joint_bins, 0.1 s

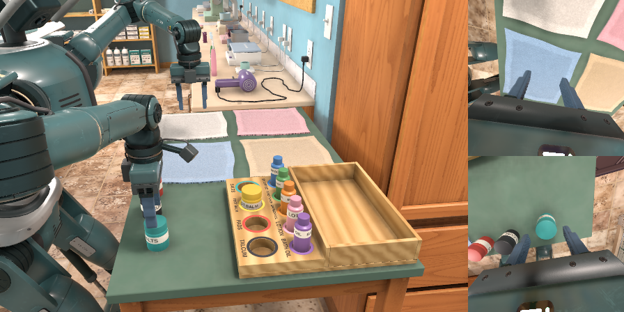R joints 119 61 -119 141 -83 77 75, 292 -213 89, 0 1 -100, -1 -100 -1, 66. L joints 132 54 -125 121 -69 79 147, 379 228 155, 0 0 -100, 100 -1 0, 58. Torso joints 372. Base. Camera 396 -853 522, 8 89 -45, 99 -11 -2

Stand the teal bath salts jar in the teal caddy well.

128 129 128 129 127 128 128 152 128 128 128 128 128 128 128 136 128 128 128 128
